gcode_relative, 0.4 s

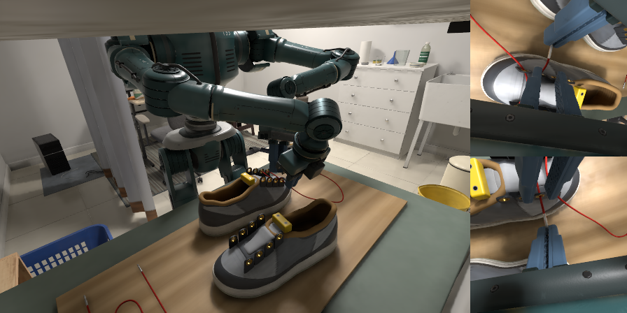R 470 19 116, -42 9 -90, -1 99 11, 3. L 414 21 131, 33 -33 -89, 3 -93 36, 20. Base. Camera 832 -354 447, -77 46 -45, 53 85 -6

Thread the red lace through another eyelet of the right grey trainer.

T1 G91 G1 X0.0 Y-0.3 Z5.3 A1.4 B-1.2 C0.0 S0.0
T2 G91 G1 X4.1 Y0.6 Z0.4 A0.5 B-1.7 C0.2 S19.6
